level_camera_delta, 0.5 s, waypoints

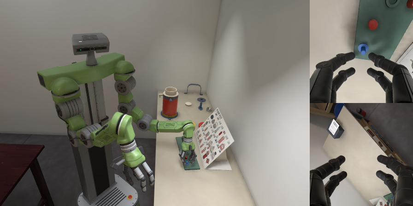R -40 659 526, 30 91 -28, -64 41 65, 64, tips 19 -40 146, 18 40 146, -18 40 146, -18 -40 146. L 250 1022 1002, 6 97 -25, 97 0 24, 25, tips 19 21 147, 18 -20 147, -18 -21 147, -18 21 147. Base. Camera 1086, 1 49 87, 100 -2 0

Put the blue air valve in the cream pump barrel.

R500500500500500500501t500500500i500500500m500500500r500499500 L504520501499499499501t500500500i500500500m500500500r500500500 B500500500
